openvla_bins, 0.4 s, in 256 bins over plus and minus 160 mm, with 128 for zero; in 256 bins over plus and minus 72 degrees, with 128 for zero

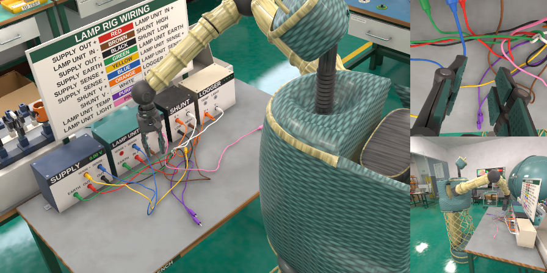R -187 44 1814, 11 85 52, 96 -23 17, 40. Base. Camera 2064, -8 -78 -62

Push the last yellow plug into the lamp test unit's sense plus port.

195 113 159 129 142 139 90 128 128 128
